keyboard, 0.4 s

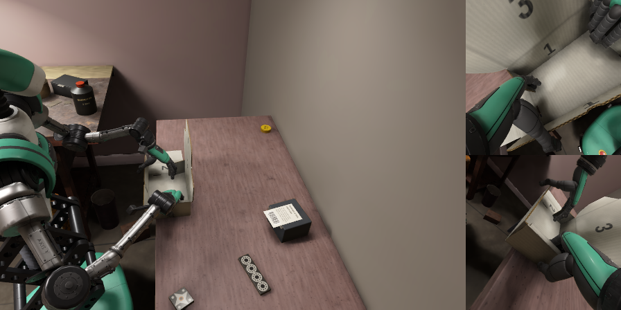R -167 921 792, 19 98 11, -19 -7 98, 3, tips 14 40 122, 21 58 124, 3 59 124, -12 60 121, -28 60 109. L -258 909 980, -28 95 -11, -94 -30 -18, 96, tips 15 21 118, 21 -115 119, 4 -115 120, -12 -116 117, -28 -113 96. Base. Camera 1805, 4 63 78, 100 -6 0

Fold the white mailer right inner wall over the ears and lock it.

R> r1 s1 i2 x3 thumb 0 -1 1 ring 0 -1 0 little 0 -1 0 L> middle 0 -1 0
